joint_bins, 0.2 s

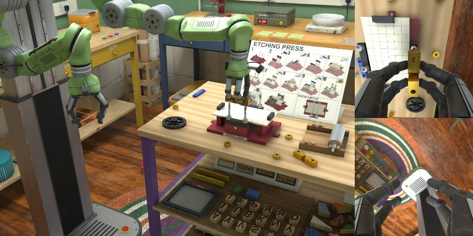R joints -3 -56 87 84 114 155 -113, 343 -193 196, 0 0 -100, -65 -76 0, 48, tips 18 -32 146, 18 32 147, -18 32 146, -18 -32 147. L joints 5 40 33 21 142 115 -134, 657 241 160, 0 0 -100, -1 -100 0, 13, tips 19 14 146, 18 -15 146, -18 -15 146, -18 14 146. Torso joints 820. Base. Camera 1160 -975 715, -48 76 -43, 86 52 -4

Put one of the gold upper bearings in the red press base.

128 128 128 128 128 128 128 97 128 128 128 128 128 128 128 128 128 128 128 128 128 130 124 128 130 125 129 0 128 128 128 128 128 128 128 128 128 128 128 128 128 128 128 128
